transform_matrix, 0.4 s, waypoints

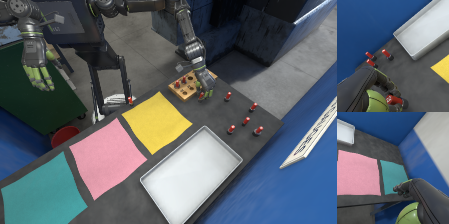R 424 45 273, 0 0 -100, 100 0 0, 96, tips 15 -12 123, 21 106 124, 4 106 125, -13 107 122, -28 104 102. L 412 651 81, 1 0 -100, -81 -59 0, 9, tips 16 -32 124, 24 -55 125, 7 -56 126, -10 -41 57, -22 -41 52. Base. Camera 916 457 705, -56 3 -83, 7 100 -1
right matrix: 0.000 1.000 -0.002 0.424 1.000 0.000 -0.002 0.045 -0.002 -0.002 -1.000 0.273; gripper: 0.096; thumb: 0.015 -0.012 0.123; index: 0.021 0.106 0.124; middle: 0.004 0.106 0.125; ring: -0.013 0.107 0.122; little: -0.028 0.104 0.102
left matrix: 0.590 -0.807 0.007 0.412 -0.808 -0.590 -0.003 0.651 0.007 -0.004 -1.000 0.081; gripper: 0.009; thumb: 0.016 -0.032 0.124; index: 0.024 -0.055 0.125; middle: 0.007 -0.056 0.126; ring: -0.010 -0.041 0.057; little: -0.022 -0.041 0.052
base: 0.000 0.000 0.000

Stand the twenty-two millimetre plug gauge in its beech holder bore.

right matrix: 0.000 1.000 -0.003 0.424 1.000 0.000 -0.002 0.045 -0.002 -0.003 -1.000 0.273
left matrix: 0.591 -0.807 0.020 0.376 -0.807 -0.591 0.004 0.654 0.008 -0.019 -1.000 0.138; gripper: 0.000; thumb: 0.017 -0.052 0.117; index: 0.022 -0.047 0.122; middle: 0.006 -0.045 0.120; ring: -0.010 -0.042 0.056; little: -0.022 -0.042 0.051
